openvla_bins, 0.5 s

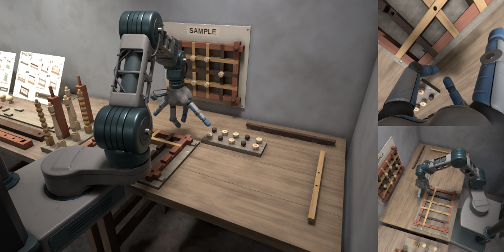R -34 -19 1133, 8 85 52, 46 -50 74, 22, tips 0 -21 157, 124 0 138, 0 21 158, -123 0 139. Base. Camera 1410, -3 -87 -48

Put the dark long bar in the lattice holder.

221 116 144 136 132 120 35 128 128 128 128 128 128 128 128 128 128 128 128 128 128 128
